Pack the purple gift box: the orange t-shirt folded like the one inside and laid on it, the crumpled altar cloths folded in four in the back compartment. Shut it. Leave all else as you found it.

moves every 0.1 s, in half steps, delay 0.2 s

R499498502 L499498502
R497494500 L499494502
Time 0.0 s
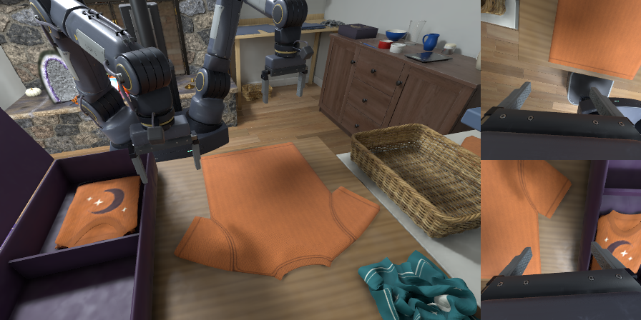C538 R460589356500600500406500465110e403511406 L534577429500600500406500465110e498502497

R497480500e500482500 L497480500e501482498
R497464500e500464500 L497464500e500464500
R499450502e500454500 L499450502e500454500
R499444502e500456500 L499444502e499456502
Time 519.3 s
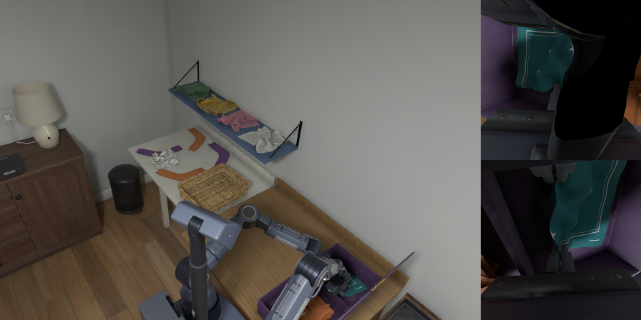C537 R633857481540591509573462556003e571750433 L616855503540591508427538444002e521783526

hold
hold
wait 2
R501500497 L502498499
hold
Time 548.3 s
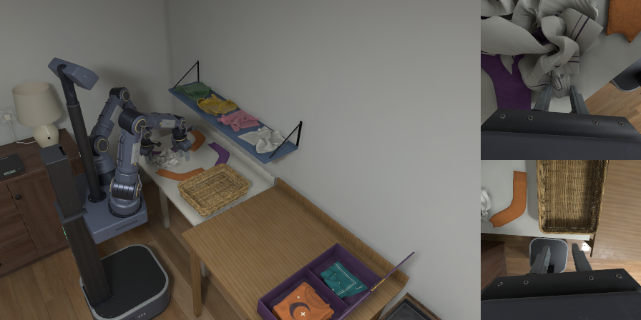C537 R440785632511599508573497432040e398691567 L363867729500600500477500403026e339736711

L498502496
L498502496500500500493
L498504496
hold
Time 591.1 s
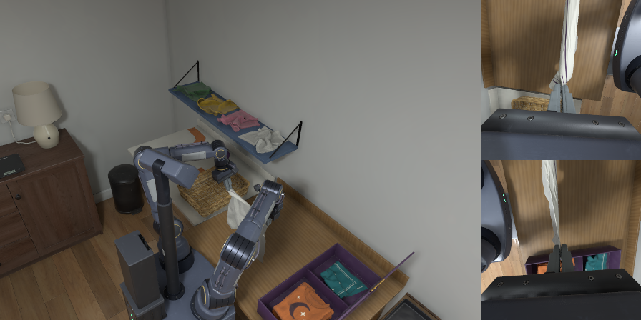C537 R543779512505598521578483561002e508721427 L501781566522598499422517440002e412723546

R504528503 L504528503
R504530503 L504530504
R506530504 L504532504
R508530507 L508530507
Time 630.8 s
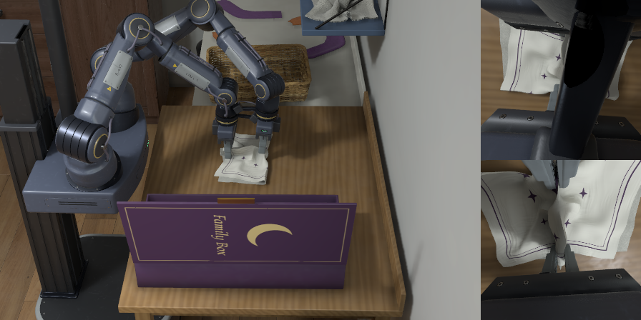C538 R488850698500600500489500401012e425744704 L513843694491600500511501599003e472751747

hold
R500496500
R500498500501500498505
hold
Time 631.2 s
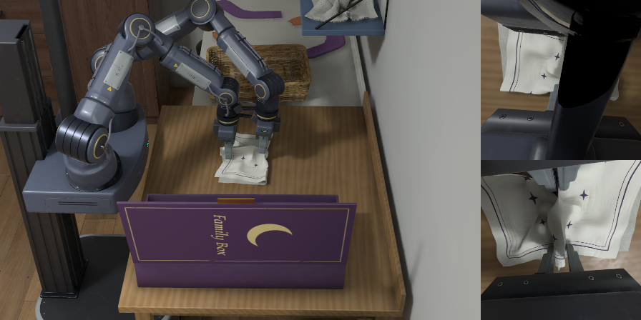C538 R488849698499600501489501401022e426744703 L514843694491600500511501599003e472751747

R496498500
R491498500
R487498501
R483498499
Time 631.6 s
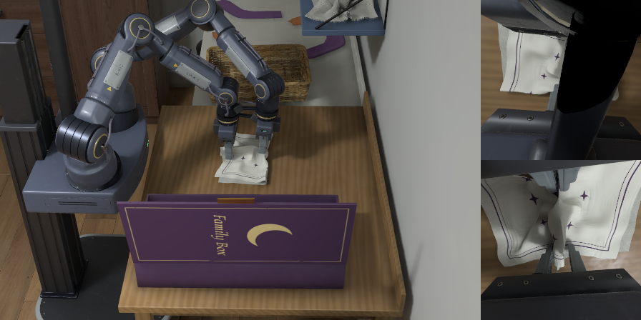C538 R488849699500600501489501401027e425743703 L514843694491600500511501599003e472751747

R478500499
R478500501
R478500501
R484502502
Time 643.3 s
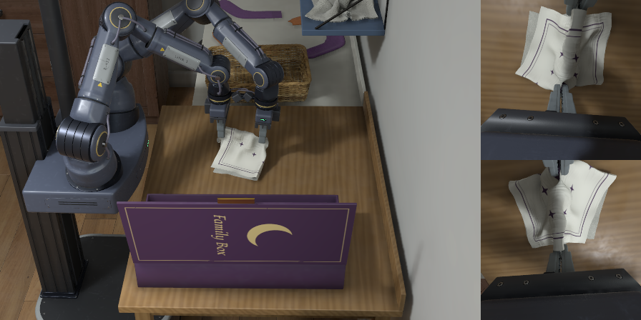C538 R483830700500600501488501401002e413733700 L513831694493600500512501599003e468745749

R499458497 L499460497
R499460497 L499460497501502498500
R497458497499502502500 L499458497
R497458497e489492495 L497458497499502497500
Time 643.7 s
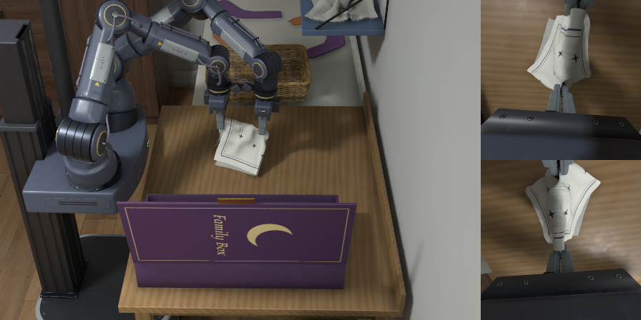C538 R483821700500600501487501401002e411729697 L514823694494600501513500599003e466742749

R498460495500502500500 L498460495
R497462497 L498464495
R498464495500502500500 L498464495501502498500
R498464495 L500464496
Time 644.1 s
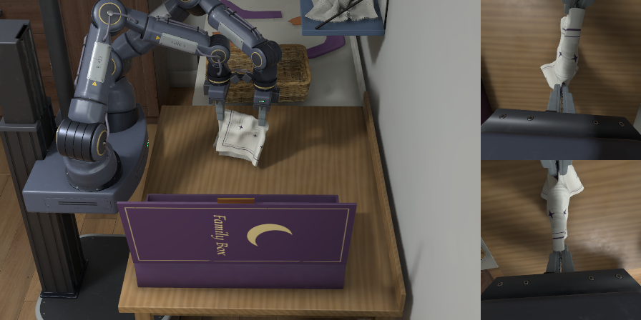C538 R483813699500600500486500401002e409727695 L514815693495600500514501599003e464739749

R498466495 L498466495
R498468495 L498468495
R498472495500502500500 L498470495501502498500
R498474495 L497474497
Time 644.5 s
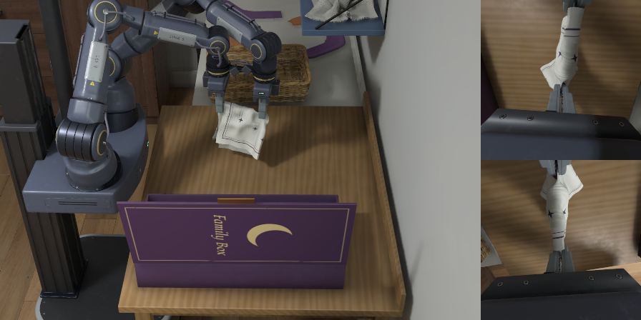C538 R483806699500600500485500401002e407725693 L514808692496600500515500599003e462737748

R498478495 L497478497
R497484497 L499486497
hold
hold
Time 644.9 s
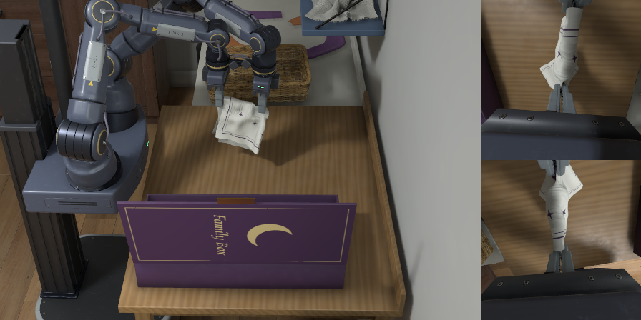C538 R483801698500600500484500401002e407723691 L514803692496600501516500599003e461735747

hold
hold
hold
hold
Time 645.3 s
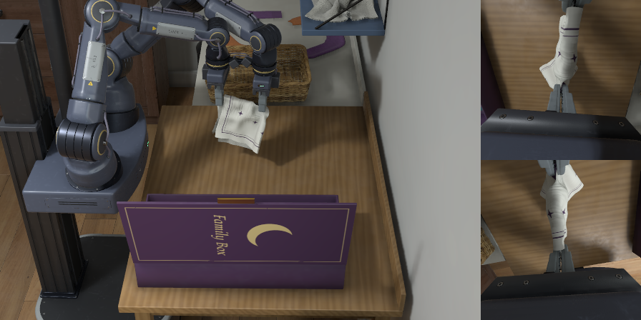C538 R483801698500600500484500401002e407723691 L514803692496600501516500599003e461735747

hold
hold
hold
hold
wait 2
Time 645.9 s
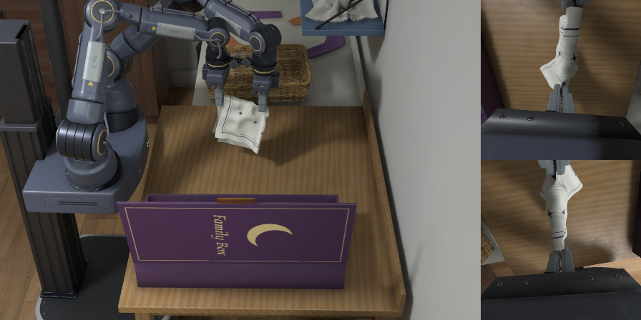C538 R483801698500600500484500401002e407723691 L514803692496600501516500599003e461735747

R508498492497496497500e505506509 L507494499496496498500
R515498485495490496500 L517492496493490495500
R521498481493488495500 L524490495493486495500
R522496479493486495500 L525490493493486495500
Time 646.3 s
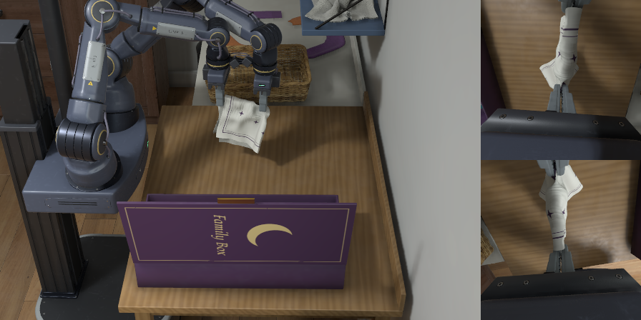C538 R484800696501600498488499401002e407724692 L516802692498600498513502599003e462735748

R526496476492484494500 L527488494492484494500
R526496474491482496500 L528486495492482494500
R530496472489482495500 L531486494492482494500
R533494471490482493500 L532488492490482493500
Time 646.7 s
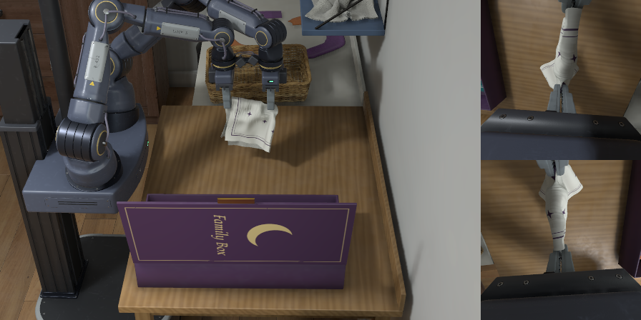C538 R490800692505600493499493400002e411724692 L522800691502600493501507600003e462736747

R535494470490480493500 L531488494490480493500
R538494469490478493500 L533486495490478493500
R539494467488478493500e522508499 L536486494489478491500
R540494468489478491500e520508500 L536486492489478491500
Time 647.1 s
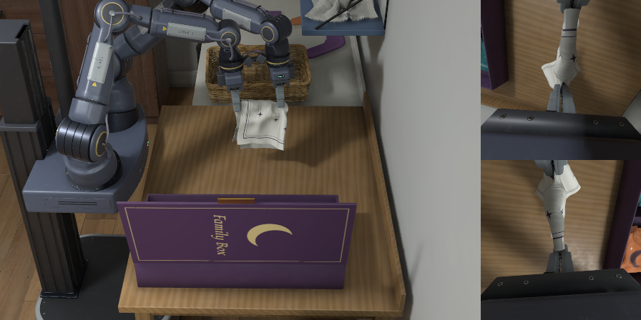C538 R498799685510599487513485402002e415725690 L529797689508599486487515598003e463737747

R543492466489476491500e523506497 L536484494488476493500
R547492464488476493500 L536484492488476493500
R547492462488476493500 L536486492489476491500
R549490463486474492500 L537486490487474490500
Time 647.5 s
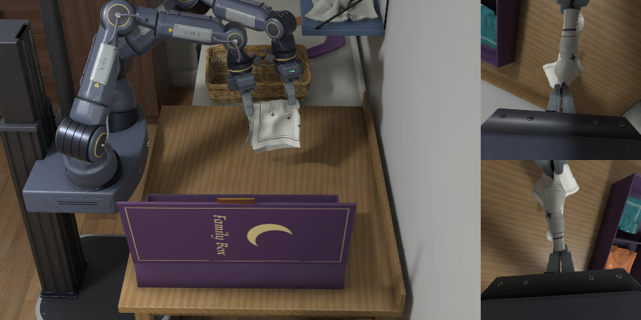C538 R507798678518596481528476407002e419726690 L537795688516597480472524593003e464738746

R549490463486474492500 L536486492486474492500
R551490463487474490500 L536486492486474492500
R554490462487474490500 L534488491487474490500
R554488462486474492500 L535486489487474490500
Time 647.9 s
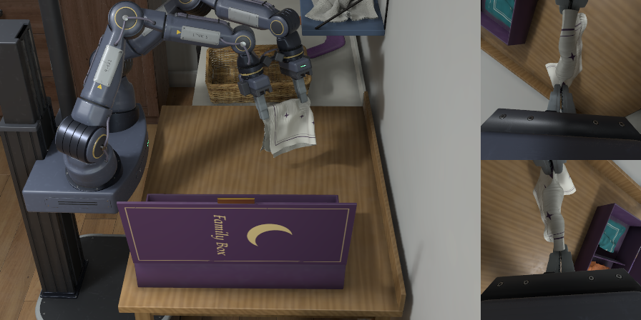C538 R518796671528593476543466416002e424726687 L545792686526593475457535583002e465739745

R555486463486474492500e532510486 L535486489486472492500
R555488465488474493500e531510485 L533488490488474493500
R555488463487474490500 L533488488489474491500
R555486465487474490500 L532488488487474490500
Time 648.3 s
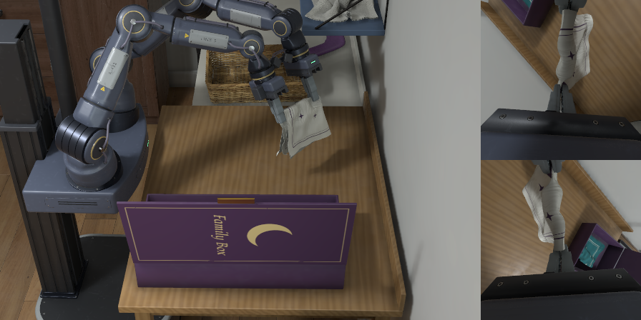C538 R530794663537589473555456430002e431728683 L553790684537589472445545570003e465740743

R554486467486474492500 L530492487486474492500
R556486468488474493500 L529490489488474493500
R555486469488476493500 L530492487488474493500
R554484471489476491500 L528490486489476491500
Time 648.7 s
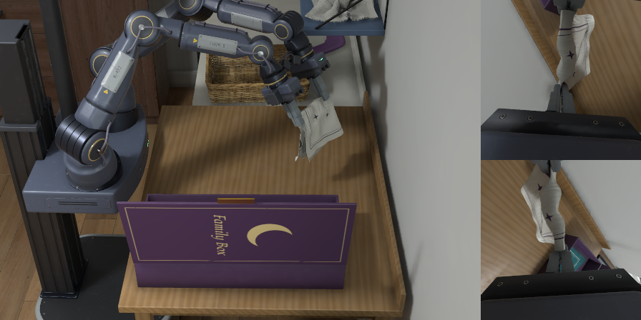C538 R542792656547584473565446446002e437728678 L560788682547584472436554554002e466741740

R553484473489476491500 L525492487489476491500
R551486472488476493500 L525492487488476493500
R548486475488478493500 L525492487490478493500
R550484476488478493500 L523494486490478493500
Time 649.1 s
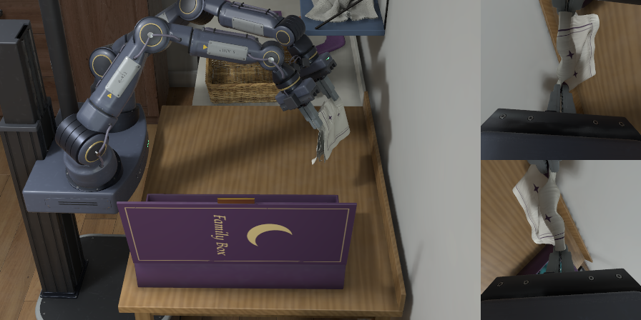C538 R554789650556579475569439462002e443730671 L566787679556579474431562537002e466741735

R546486479490478493500 L522494485490478493500
R545486478490480493500 L522494485490480493500
R541486481490482493500e529520478 L519494487490482493500
R540488485492482494500 L518494488492482494500
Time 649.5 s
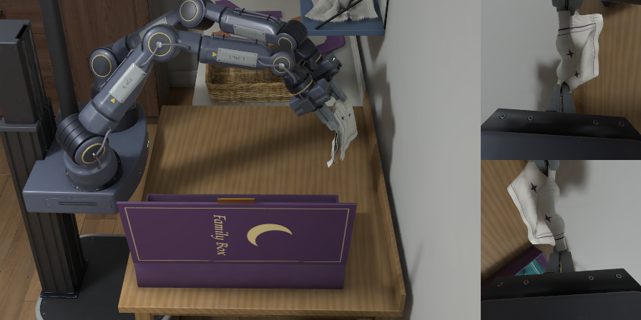C538 R564786645563574478571433478002e449732664 L571786676563574478429567521002e467744730

R537488486492482494500 L516496488492482494500
R534488487492484494500 L516496488493484495500
R530488487493486495500 L513496490493486495500
R524492491495488496500 L510496491493488495500
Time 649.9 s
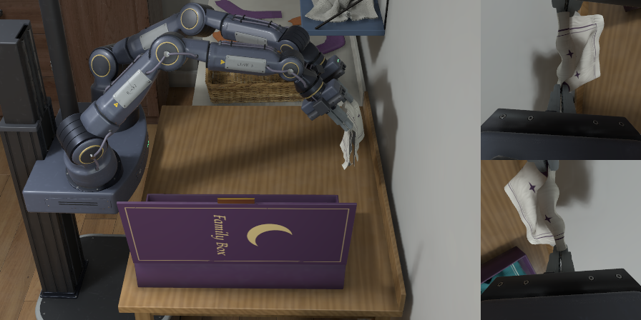C538 R573784642568571482570430492002e454736659 L576785673569570482430571508002e468747724

R514494493 L504496495
hold
L497498501
hold
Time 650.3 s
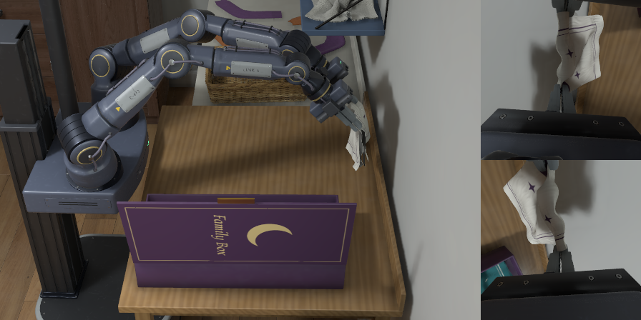C538 R576783640570569484570428497002e457738656 L577785672571569484431572503002e468748721

hold
hold
hold
R497498503 L497498503
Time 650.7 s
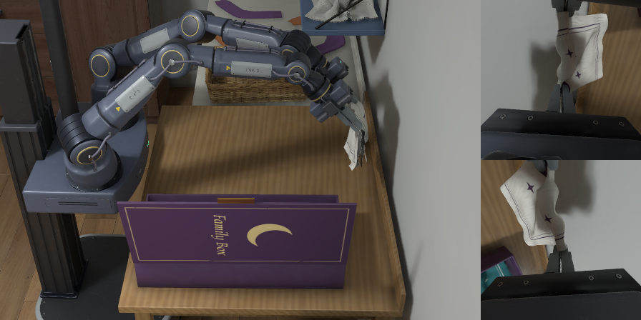C538 R576783640571569484570428497002e456738656 L578785672571569484431572503002e468749721

R496498505
L497498503
hold
R498498499
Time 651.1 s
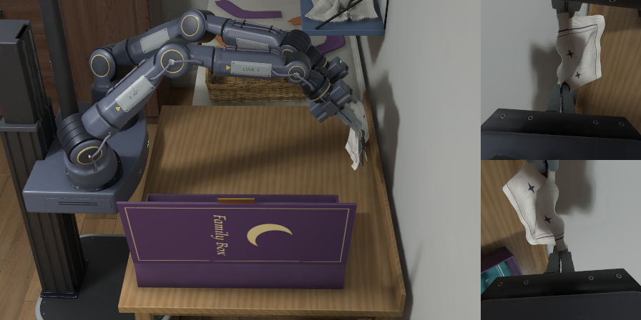C538 R576783641571569484570428497002e456738657 L577785672571569484431572503002e468749721

hold
hold
hold
hold
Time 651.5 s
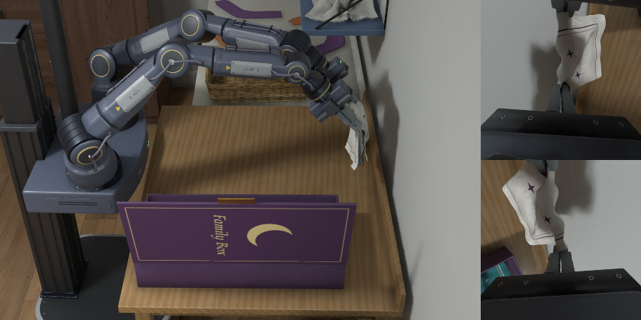C538 R576783640571569484570428497002e456738657 L577785672571569484431572503002e468748721

hold
hold
hold
hold
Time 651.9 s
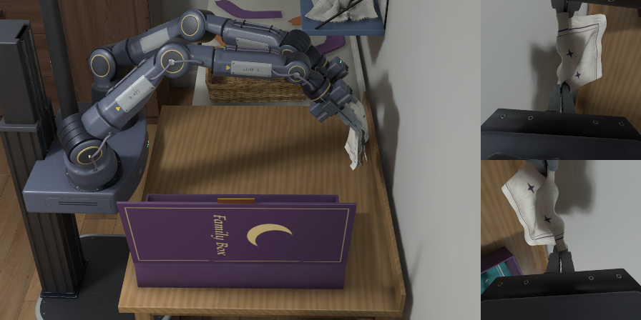C538 R576783641571569484570428497002e456738657 L577785672571569484431572503002e468748721

hold
hold
hold
hold
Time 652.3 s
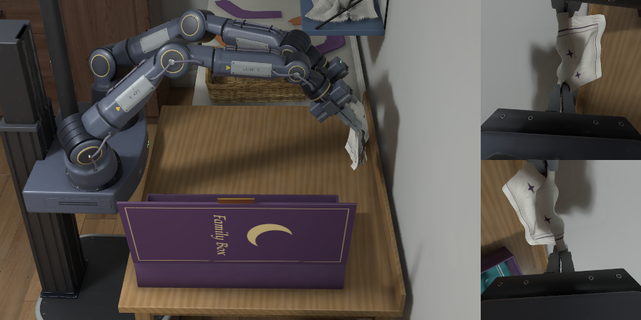C538 R576783641571569484570428497002e456738657 L577785672571569484431572503002e468748721

B500498500
B499491500
B497479501
B496465502
B495454502
